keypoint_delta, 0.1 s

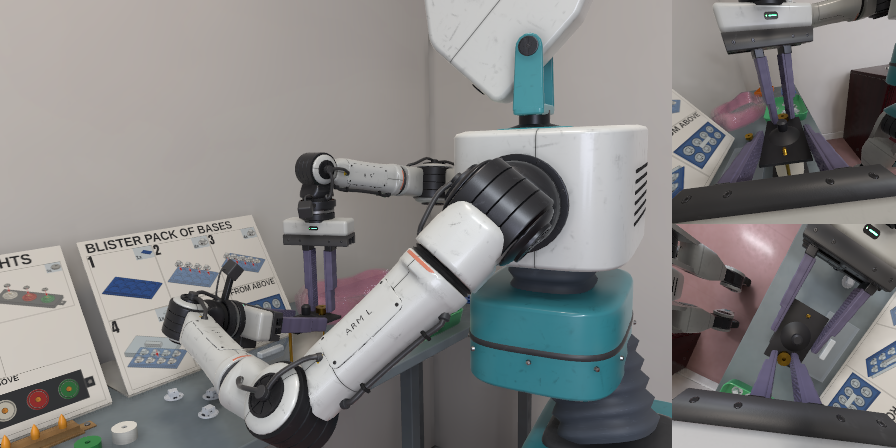R -40 313 1061, 0 100 0, -93 0 36, 24. L -73 332 1026, 65 27 72, 74 0 -67, 72. Base. Camera 439, -1 15 99, 100 4 0

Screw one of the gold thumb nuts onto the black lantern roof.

R500500500512500490489500511 L500500500492500506507500493 B500500500
